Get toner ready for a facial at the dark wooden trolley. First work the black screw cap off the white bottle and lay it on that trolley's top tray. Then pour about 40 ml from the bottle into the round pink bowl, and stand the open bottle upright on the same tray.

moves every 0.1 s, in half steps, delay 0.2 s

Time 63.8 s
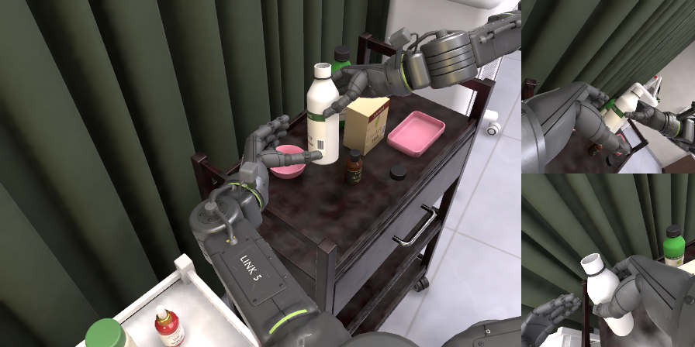C547 R517626400419546464476529593043t512510605i517565606m502567606r489566602l477561592e620616435 L507619371585511552552499415080t513507604i518414605m504414605r489414602l477416588e522602271

R477550508482528464500e444482472 L502450375498482509500
R481552505482528464500m502479493e445456480 L508456379498482507500
R487554504482526464500e446436486 L511464389498484507500
R489552505482528464500e450436483 L512472409498488507500
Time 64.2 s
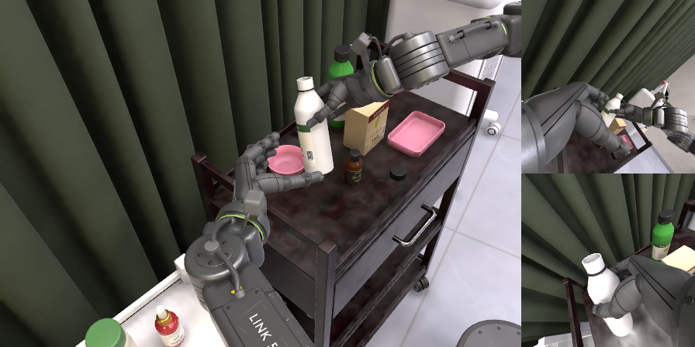C547 R513636401424559471497542591043t512510605i517565606m502567606r489566602l477561592e612613431 L506612352578515561562500421080t513507604i518414605m504414605r489414602l477416588e528596249

R491552507480528466500e452448478 L508480433497492505500
R492550502479528469500e457464473 L507486459499496502500
R492548500476526473500e463480471
R493544496473526478500e467490470
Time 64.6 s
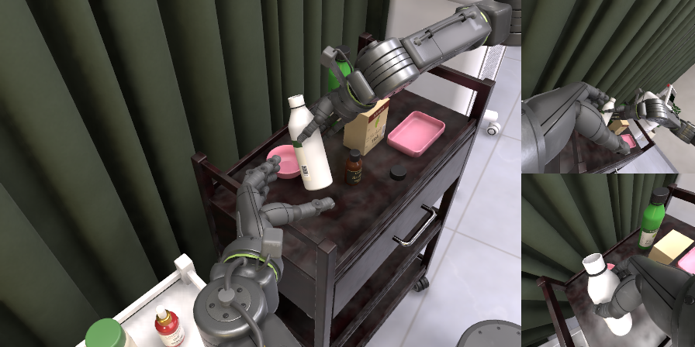C547 R511644402431568474517550585043t512510605i517565606m503567606r489566602l477561592e604605428 L506609342574518565566501425080t513507604i518414605m504414605r489414602l477416588e535592238

R493542490472526483500e474496472
R494540487471526485500e474494474
R494536487472524489500e477492477
R493532490475522490500e482490480
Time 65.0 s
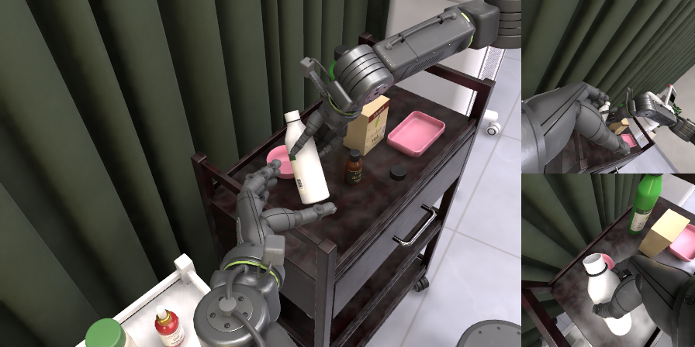C547 R509653400435571473536560571043t512510605i517565606m503567606r489566602l477561592e599603423 L507609341574518565566501425080t513507604i518414605m504414605r489414602l477416588e536592237

R496528493478520494500e483498482
R496520495482516495500e487498485
R497512497487512497500e491494490
R499506498
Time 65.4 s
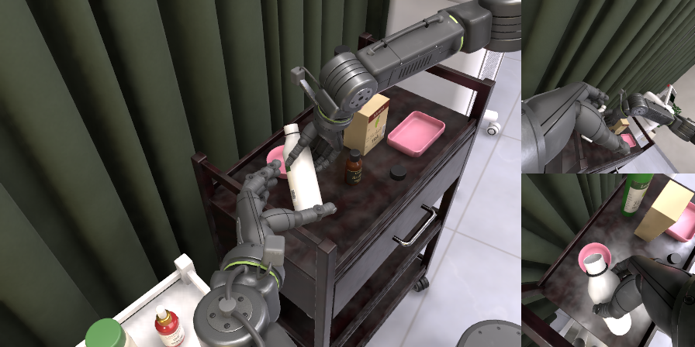C547 R508657399435570471545566560043t512510605i517565606m503567606r489566602l477561592e597602421 L507609341574518565566501424080t513507604i518414605m504414605r489414602l477416588e536592237

Rt502531492m501478492 L504498499
Rt502533492i500491499r501496499
Rt503537489i500489498m501477491
Rt503541486i500486498m501476491r500495499
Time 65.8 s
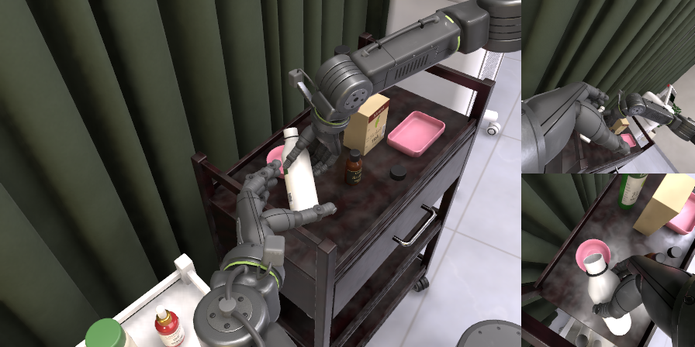C547 R508658399434570471547568556043t513510605i517565606m503566606r490566602l477561592e596602420 L507609340574518565566501424080t513507604i518414605m504414605r489414602l477416588e536592237

Rt503543484i500486497m501475490
hold
Rt501542485
R505498503
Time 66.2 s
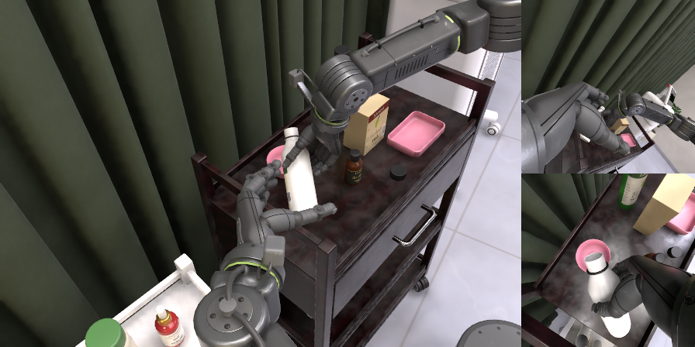C547 R508658399435570471547568556042t515511605i517565605m501566606r489565602l477561592e596602420 L507609340574518565566501424080t513507604i518414605m504414605r489414602l477416588e536592237

hold
hold
Rt499542485m503475490
hold
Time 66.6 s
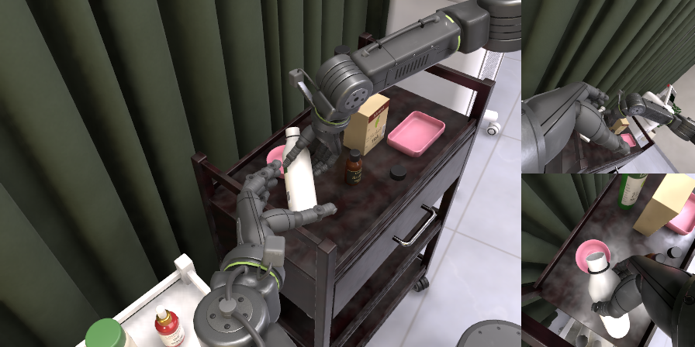C547 R508658399435570471547568556042t515511605i517565605m501566606r489565602l477561592e596602420 L507609340574518565566501424080t513507604i518414605m504414605r489414602l477416588e536592237

hold
R502498501496498501500
R502498501494494502500
R501500502491486505500
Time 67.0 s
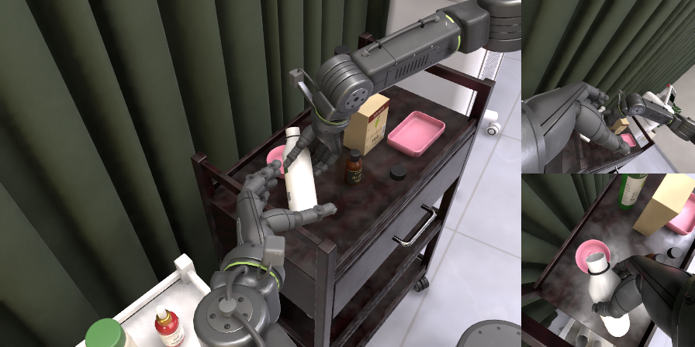C547 R508658399435570471547568556042t514511605i517565605m502566606r489565602l477561592e596602420 L507609340574518565566501424080t513507604i518414605m504414605r489414602l477416588e536592237

R499502502485480506500
R498506501482478509500t498539487i500488498m502476490r501496499
R499508502479478508500t496531492i500493500m502478492r501497499
R500510500477482506500t497530493
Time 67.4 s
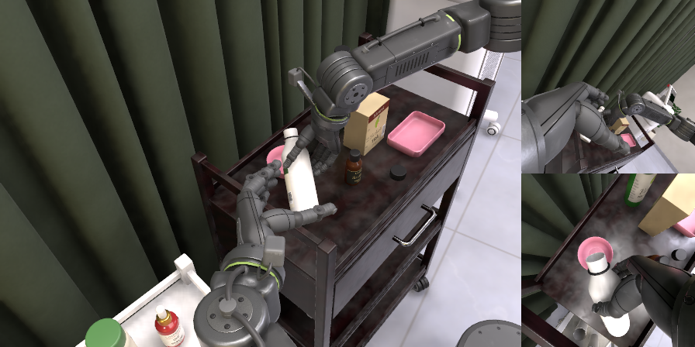C547 R507659399436565458539574555042t513511605i518565605m502567606r489566602l477561592e598603422 L507609340574518565566501424080t513507604i518414605m504414605r489414602l477416588e536592237

R500514500476486503500
R502516499475492499500r500497500
R504516499474496497500t501531492i500494499
R504514501476498496500
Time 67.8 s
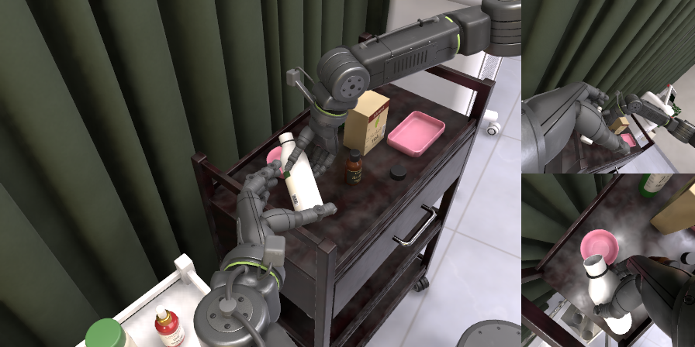C547 R507661398439557445534581547043t510510605i518564606m503566606r490566602l477561592e600607423 L507609340574518565566501424080t513507604i518414605m504414605r489414602l477416588e536592237

R504512501481500497500
R502508501487500497500t503531493
R502504499491500498500
hold
